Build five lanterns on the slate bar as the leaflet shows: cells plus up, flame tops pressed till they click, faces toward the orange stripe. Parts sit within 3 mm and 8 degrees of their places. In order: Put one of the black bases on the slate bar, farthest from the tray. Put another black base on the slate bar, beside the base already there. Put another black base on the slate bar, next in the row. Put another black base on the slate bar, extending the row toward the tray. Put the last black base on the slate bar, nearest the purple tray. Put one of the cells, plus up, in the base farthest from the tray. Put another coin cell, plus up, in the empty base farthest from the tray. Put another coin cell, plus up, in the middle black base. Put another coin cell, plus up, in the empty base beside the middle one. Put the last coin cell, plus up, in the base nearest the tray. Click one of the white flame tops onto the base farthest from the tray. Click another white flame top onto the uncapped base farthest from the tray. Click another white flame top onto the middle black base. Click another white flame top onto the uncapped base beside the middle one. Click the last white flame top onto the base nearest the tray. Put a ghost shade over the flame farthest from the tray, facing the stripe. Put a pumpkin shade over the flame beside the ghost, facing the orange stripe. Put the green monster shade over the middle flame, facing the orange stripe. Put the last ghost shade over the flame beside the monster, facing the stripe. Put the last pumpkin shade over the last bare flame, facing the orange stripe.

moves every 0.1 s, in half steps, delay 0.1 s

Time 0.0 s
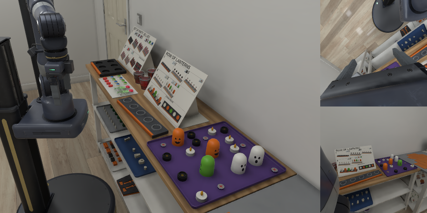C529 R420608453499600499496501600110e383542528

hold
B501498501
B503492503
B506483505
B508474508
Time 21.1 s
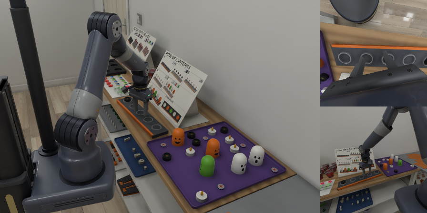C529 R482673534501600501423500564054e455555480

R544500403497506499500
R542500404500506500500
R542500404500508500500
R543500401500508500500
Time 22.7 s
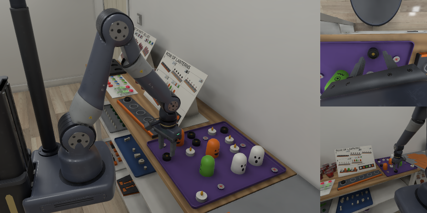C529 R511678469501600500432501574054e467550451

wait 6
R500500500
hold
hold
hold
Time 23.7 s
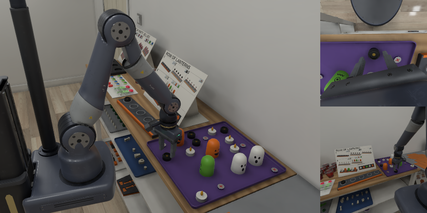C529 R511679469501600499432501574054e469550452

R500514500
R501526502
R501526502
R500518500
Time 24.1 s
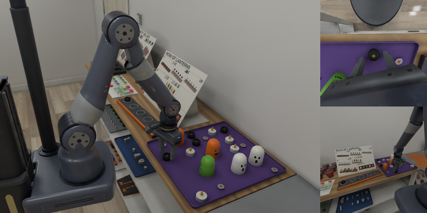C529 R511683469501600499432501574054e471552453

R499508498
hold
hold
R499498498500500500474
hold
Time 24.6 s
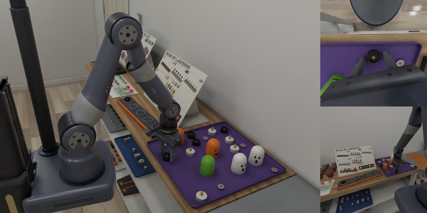C529 R511685469501600499432501574054e473553454

hold
hold
hold
hold
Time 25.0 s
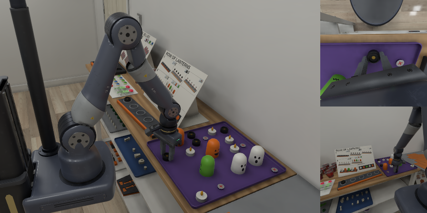C529 R511684469501600499432501574037e473553454

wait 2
R499484503
R495466512
R484452535
R473452562
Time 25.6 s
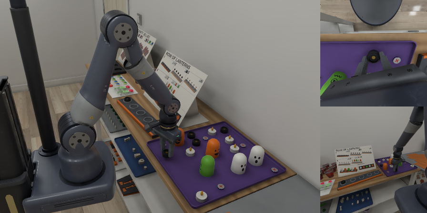C529 R510680471501600499432501574037e470551453

R463460583500502500500
R459472594
R459482598503504501500
R455486600
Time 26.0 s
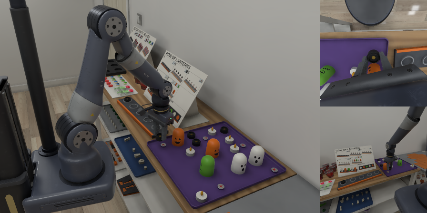C529 R503672490501600499433502574037e461548457

R455490600501504502500
R455494600501504502500
R455498600
R455498600503504501500
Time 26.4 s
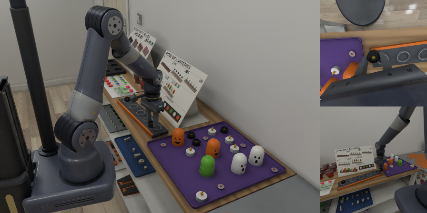C529 R492670514501600499435501576037e457551469

R457500599
R457500599503504501500
R455502600
R456502597500504500500
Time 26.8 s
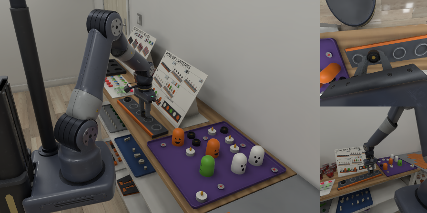C529 R483670536501600500438501578037e454556480

R457504599
R459506598503502501500
R460508595503502501500
R461510588
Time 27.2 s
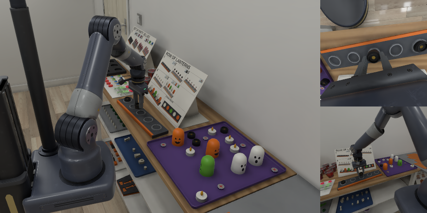C529 R474671558501600500439501580037e452564494

R466512572
R476512552
R486512531
R493512517
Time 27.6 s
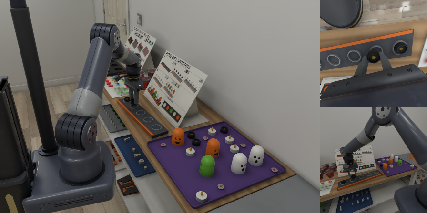C529 R468674570501600500440501580037e450570501

R495510507
R498508501
R499504498500502500500
hold
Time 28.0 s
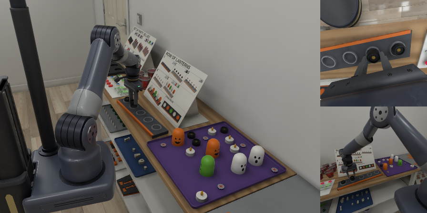C529 R468676572501600500440500580037e450572503

hold
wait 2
R501510497
R503520496
R501520497
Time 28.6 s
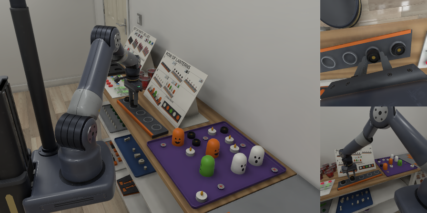C529 R468677572501600500440500580037e450573504

R501514497
hold
hold
R499500498
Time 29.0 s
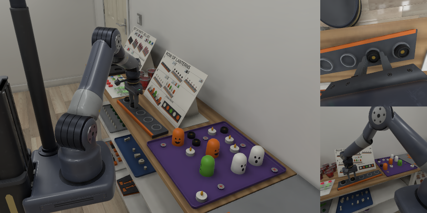C529 R468680572501600500440501580037e450574505

hold
R499500498500500500510
hold
hold
hold
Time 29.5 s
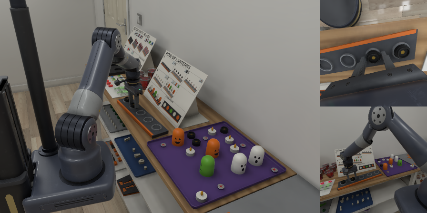C529 R468681572501600500440501580047e450575505

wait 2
R501482497
R504462494
R520446477500498500500
R540438458500496500500
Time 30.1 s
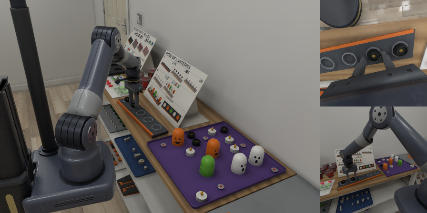C529 R469675571501600500440501580047e451571501

R559446442500492500500
R569460431500486500500
R573472426500484500500
R576480423500484500507
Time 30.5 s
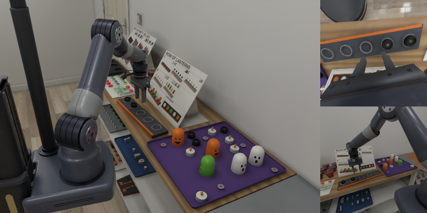C529 R482665558501600500434500575047e456562490

R576488423500484500500
R578490422499484498500
R576494423499482498500
R575496421500482500500
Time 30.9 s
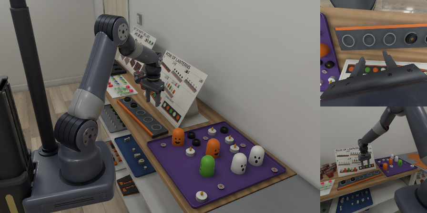C529 R498663542501600500425500566054e462558481

R577498420500484500500
R578498422499484498500
R576498423499484498500
R576500423499484498500
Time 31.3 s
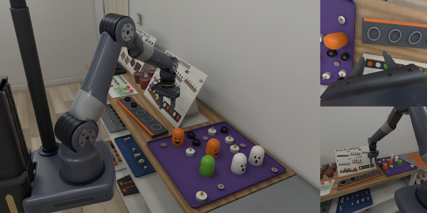C529 R513663527501600500418500557054e467557475

R576500423499484498500
R576500423500484500500
R576502423500484500500
R574508424499484498500
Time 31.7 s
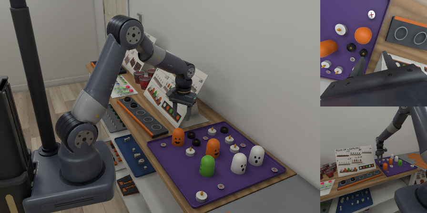C529 R530663510501600500412500547054e474557468

R562528436499488498500
R547546450499492498500
R526554472
R507550488
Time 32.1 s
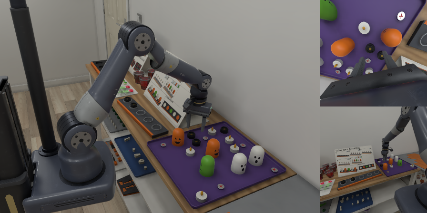C529 R544670495501600500407501538054e485563464

R500538496
R499524498
R497514499
R497508499500500500500
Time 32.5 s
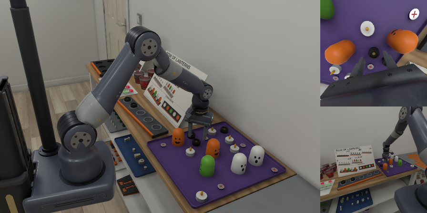C529 R545678495501600500407501538054e487565465

hold
hold
hold
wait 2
R500512500
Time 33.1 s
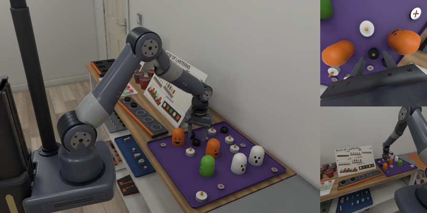C529 R545679495501600500407501538054e488566465

R500526500
R500526500
R500516500
R499506498
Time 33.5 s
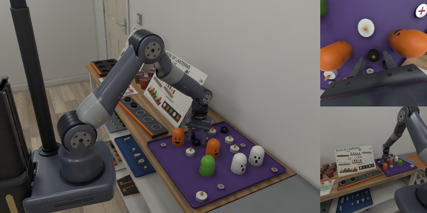C529 R545684495501600500407501538054e490568467

hold
R499498498500500500474
hold
hold
